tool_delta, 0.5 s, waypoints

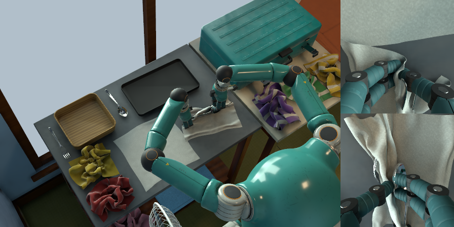R 246 1632 1045, -4 100 -4, 37 -2 -93, 0, tips 0 -13 145, 12 2 145, -12 2 146. L 111 1667 972, 19 98 3, -39 4 92, 0, tips 0 8 145, 12 -3 146, -12 -2 147. Base. Camera 2466, 2 85 52, 100 -2 0

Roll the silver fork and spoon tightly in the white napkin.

R514501500500500500500t500520490i500486493m500485492 L501500502500500500500t500472482i500521488m500523487 B500500500
